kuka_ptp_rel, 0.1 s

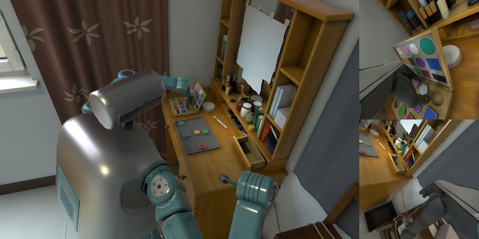R joints -40 66 111 134 102 -99 22, 332 -436 226, 0 0 -100, 100 0 0, 96, tips 15 -12 123, 21 106 124, 4 106 125. L joints 106 39 -93 85 52 -78 83, 698 273 31, 0 0 -100, -85 -52 0, 23, tips 15 -21 124, 15 -74 126, 6 -43 69. Torso joints 119. Base. Camera -105 -576 877, 50 58 -64, 76 -65 0

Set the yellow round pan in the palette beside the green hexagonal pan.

R: PTP_REL {A1 0.02, A2 -0.01, A3 0.05, A4 0.03, A5 0.04, A6 -0.04, A7 0.02}
L: PTP_REL {A1 0.29, A2 0.72, A3 0.14, A4 1.20, A5 0.15, A6 -0.24, A7 -0.23}
L: GRIP(23.5)
